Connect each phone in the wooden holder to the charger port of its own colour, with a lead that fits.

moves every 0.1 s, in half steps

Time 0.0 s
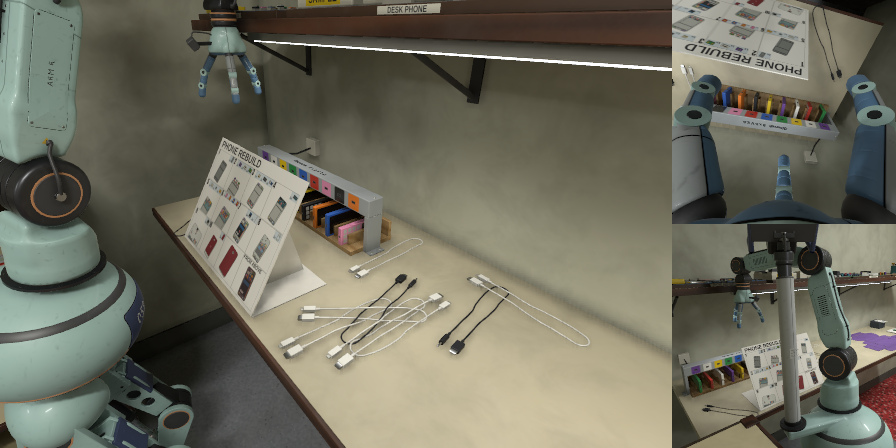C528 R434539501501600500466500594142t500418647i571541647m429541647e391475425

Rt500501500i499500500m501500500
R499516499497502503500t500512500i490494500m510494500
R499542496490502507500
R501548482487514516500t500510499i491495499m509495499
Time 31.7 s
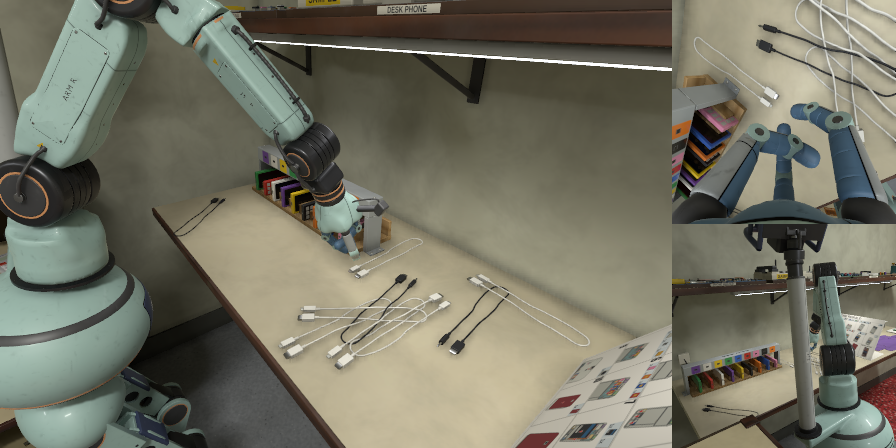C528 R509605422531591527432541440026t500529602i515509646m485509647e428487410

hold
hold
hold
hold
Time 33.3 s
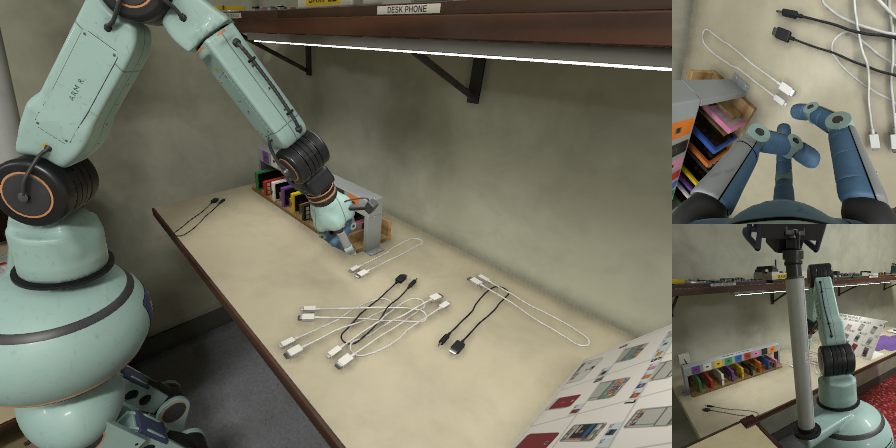C528 R508612433535590527433544441026t500529602i515509646m485509647e430489416

R502562516499498507500
R503544511500498506500
R501524507
R500508503
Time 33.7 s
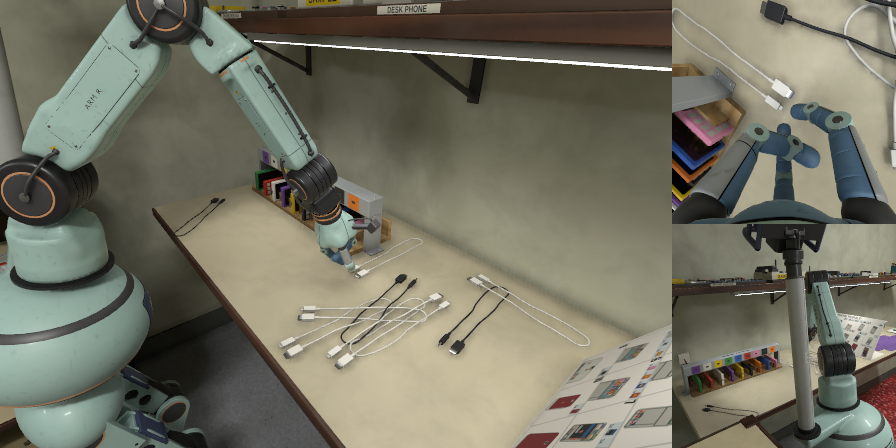C528 R508622436531591527432541439026t500529602i515509646m485509647e437495417

R500502500
hold
hold
hold
Ri505502500m496503500
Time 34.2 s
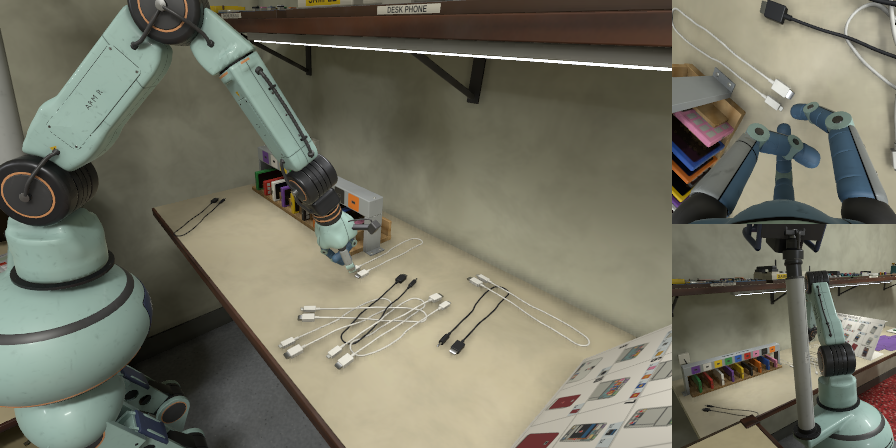C528 R508622436531591527432541439027t500529602i515509646m485509647e437495417

hold
hold
Rm498501500
hold
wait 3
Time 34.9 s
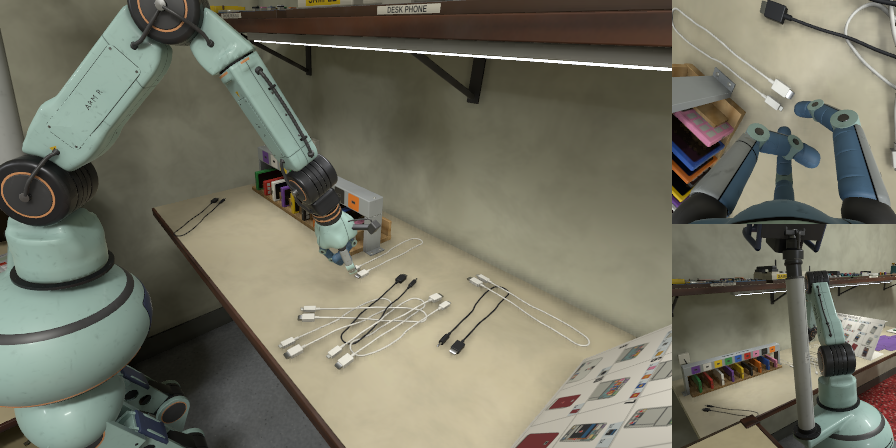C528 R508622436531591527432541439033t500529602i520511646m480512647e437495417

hold
hold
R504504513499500501500
R510508527499498501500
R513512532
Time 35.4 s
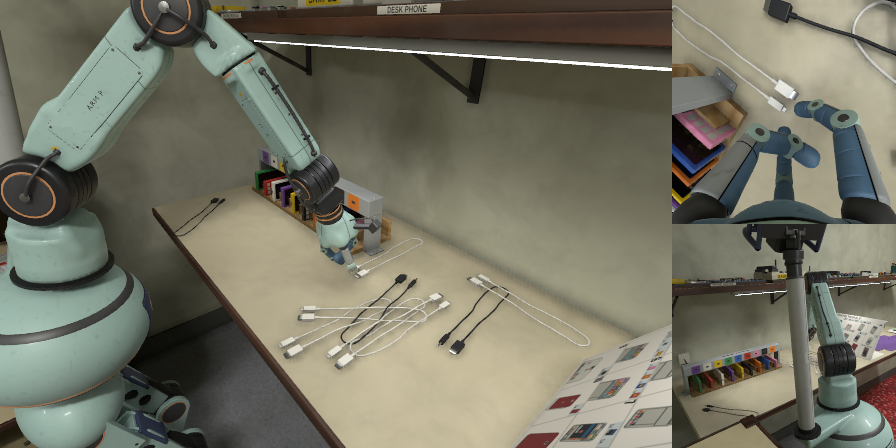C528 R509623438530591527432540439033t500529602i520511646m480512647e438497419

R513510532500498500500
R512510531
R512510528
R507514518
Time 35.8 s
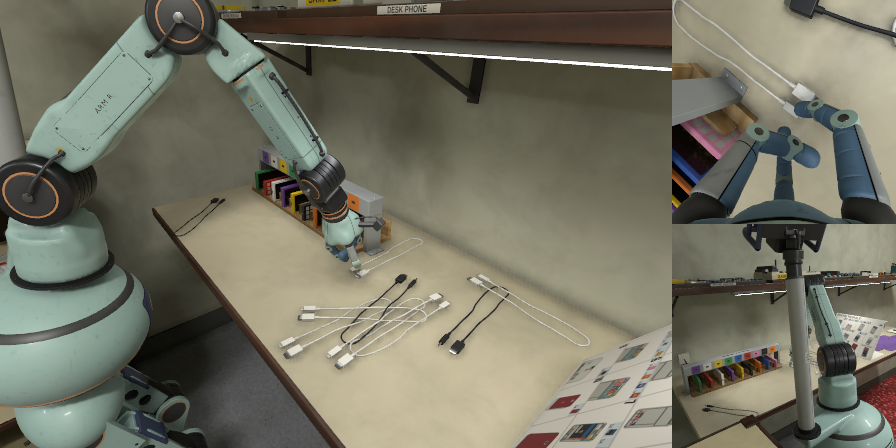C528 R512625445530592527432540438033t500529602i520511646m480512647e440500422

R503516506
R500518500
R500514500
R500508500
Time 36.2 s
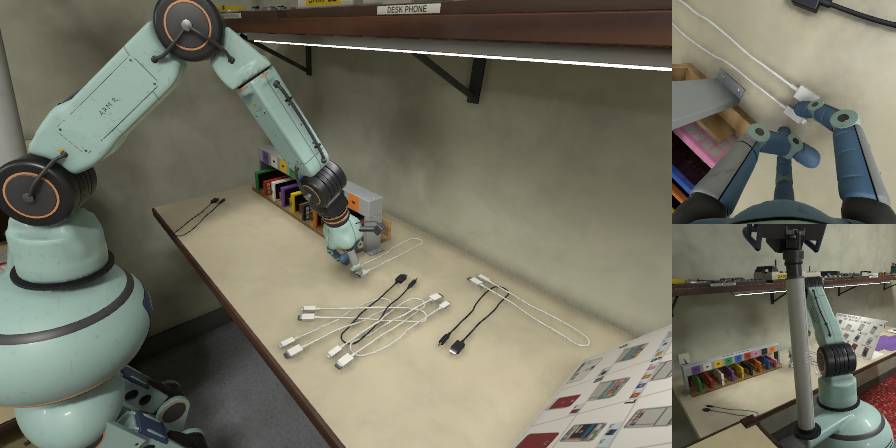C528 R512629446530592527432540438033t500529602i519511646m480512647e442502423

R500504500i501501501
Ri501502501
Ri502503502
hold
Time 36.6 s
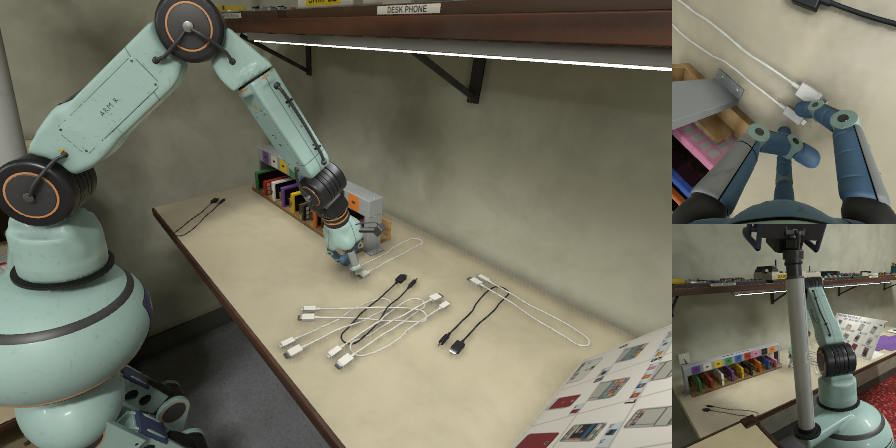C528 R512629446530591527432540438033t500529602i520512647m480512647e442502423

hold
Ri501500500
Ri500499499
Ri493495499m508495500
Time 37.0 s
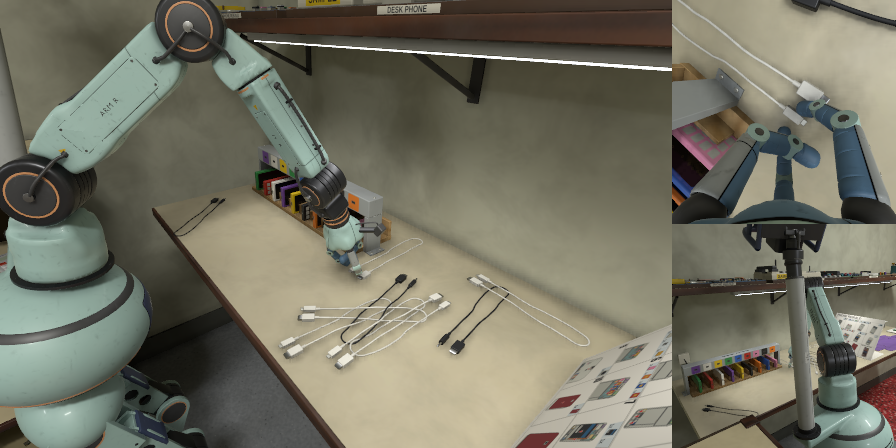C528 R512630446530591527432540438035t500529602i521513648m480512647e442502423

Ri485491498m514492499
Ri486491498
Rm508495498
Ri493496498m506497498
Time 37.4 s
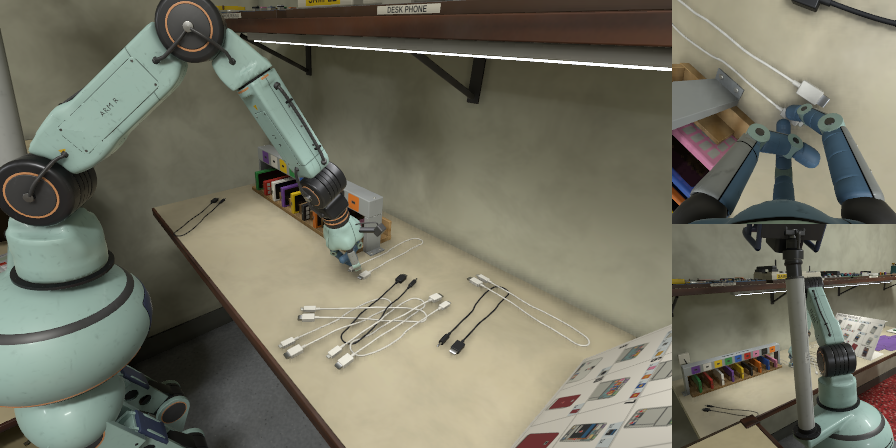C528 R512630446530591527432540438018t500529602i510505647m490505647e442502423

Ri489496496m510496496
Ri485496494m514495494
Ri482496491m518495491
Ri479497488m522496488
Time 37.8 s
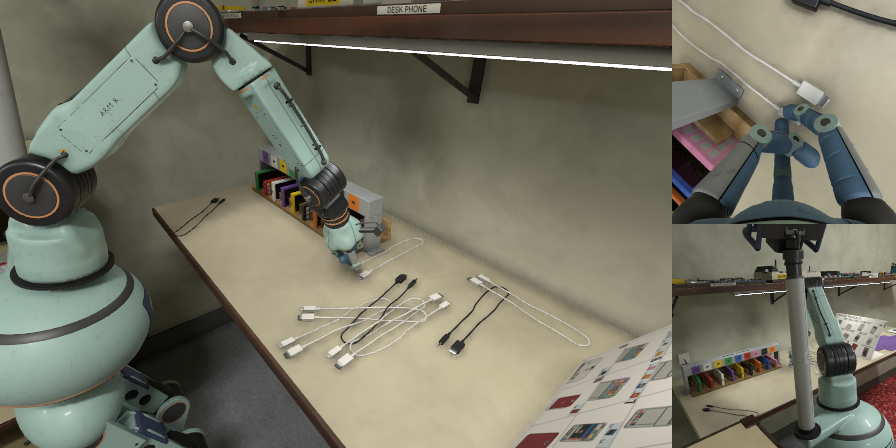C528 R512630446530591527432540438016t500529602i509502648m490502648e442502423

Ri477499486m525496485
hold
hold
hold
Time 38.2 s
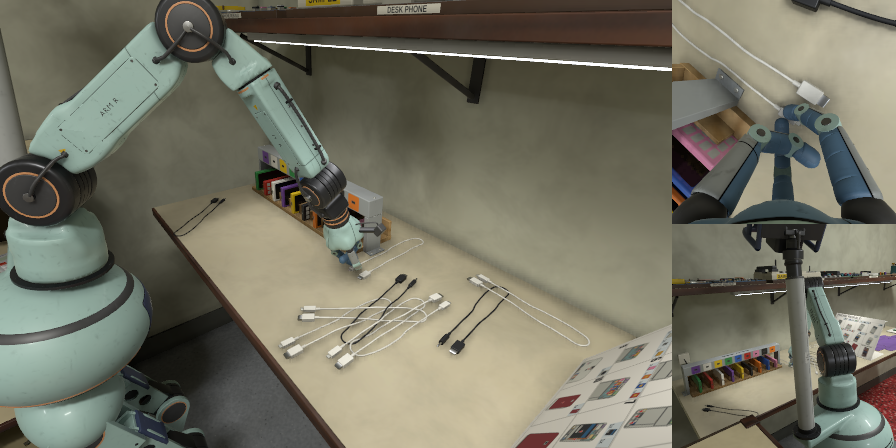C528 R512630446530591527432540438016t500529602i509502647m490503648e442502423

R480488486500514503500
R459474474500530503500
R450462471501546501500
R447460477503558500500
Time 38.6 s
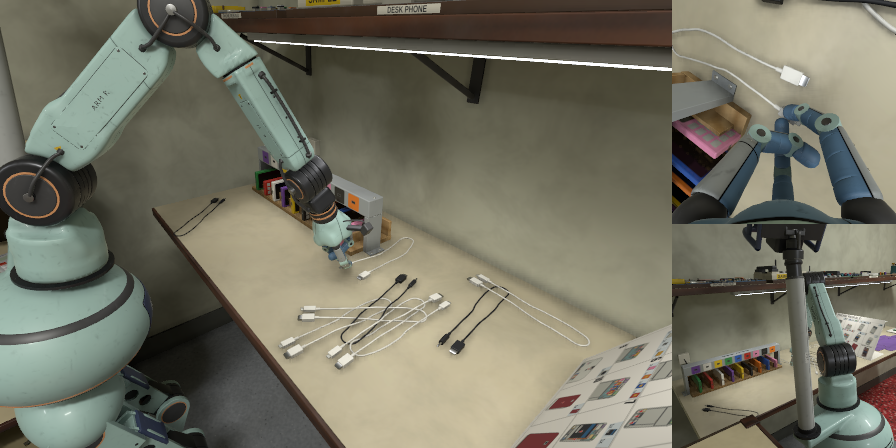C528 R505625442534592521421540454016t500529602i509502647m490503648e436495422

R449466484504562499500
R450476488504564499500
R452492492504566499500
R452508498503564500500
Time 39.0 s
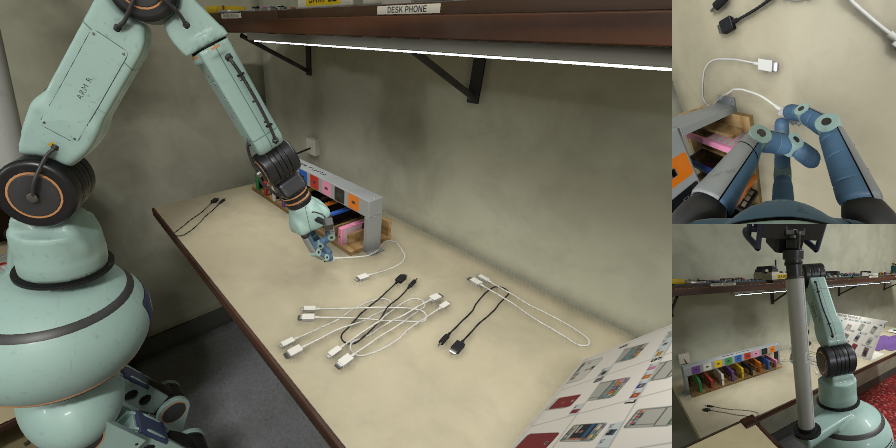C528 R495619439542590506410542497016t500529602i509502647m490503648e425487425

R451528505500560500500
R448542511497556500500
R446546518496544501500
R444542520496528504500
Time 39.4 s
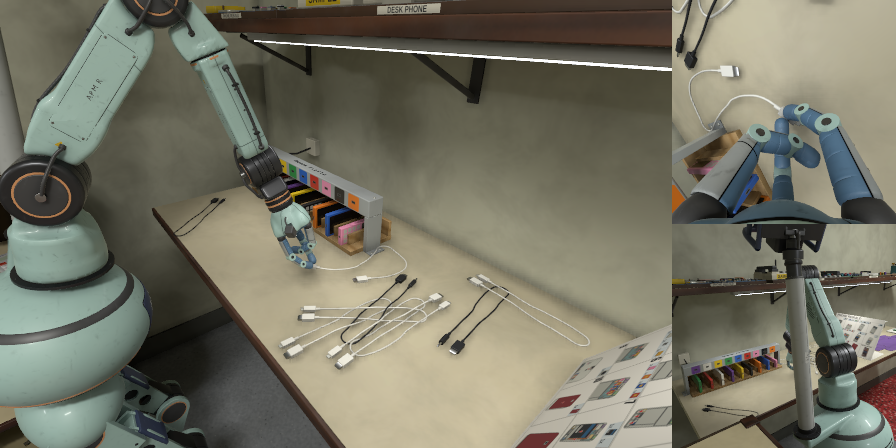C528 R484626440542590488416543532016t500529602i509502647m490503648e425490433

R448530519496512507500
R458516515497500506500
R476506510499496504500
R489504506i493502497m509503496
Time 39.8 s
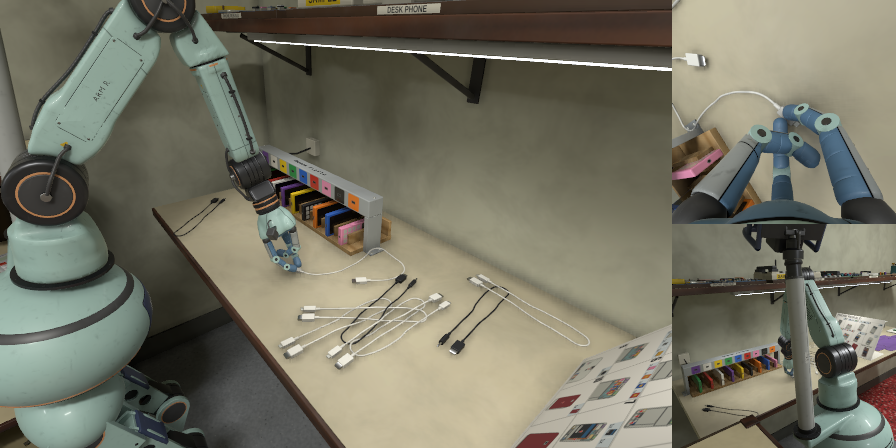C528 R475630443538591484416541535016t500529602i509502647m490500647e424491438

Ri490503495m513506494
Ri487505494m517509492
Ri483505493m521510490
Ri479505492m524509489
